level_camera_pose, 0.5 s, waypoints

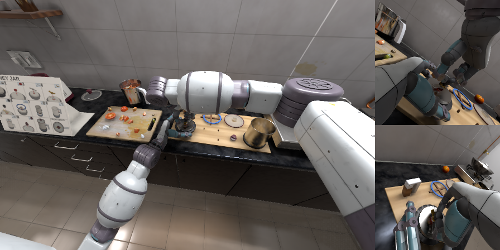R -8 473 471, 0 100 0, 91 0 42, 7, tips 20 38 133, 27 76 135, 9 56 78. L -16 506 460, 86 31 41, 38 13 -91, 118, tips 24 -3 155, 38 -152 142, 7 -131 154. Base. Head 10 47. Camera 547, 0 73 68, 100 0 0
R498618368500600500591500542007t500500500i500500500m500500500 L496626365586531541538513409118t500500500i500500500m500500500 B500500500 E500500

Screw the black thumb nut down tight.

R498619367500600500594500533000t508519492i503482490 L496627365586531541539513409103t497475500m500523501
